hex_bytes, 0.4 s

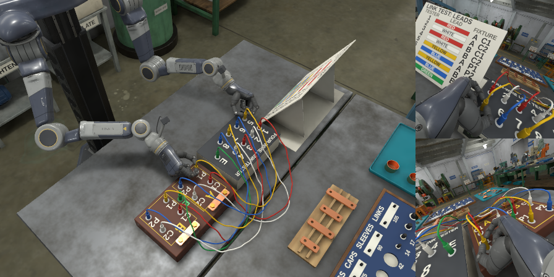R -39 988 653, 84 54 5, 12 -9 -99, 5, tips 21 33 106, 19 60 107, 7 45 63, -10 43 56, -22 42 51. L 140 964 872, 6 57 -82, -100 2 -6, 6, tips 20 -32 107, 19 -60 107, 7 -45 63, -10 -43 55, -22 -42 50. Base. Camera 1058, 0 78 62, 100 1 0

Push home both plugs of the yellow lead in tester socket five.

83480880381976083FED47E38057FD7F280D80D8007FB85A8027F283B8077D985E8418067FD8147867F0EE77E27F57F07F17EB8008007FC860805829847805822857800800800
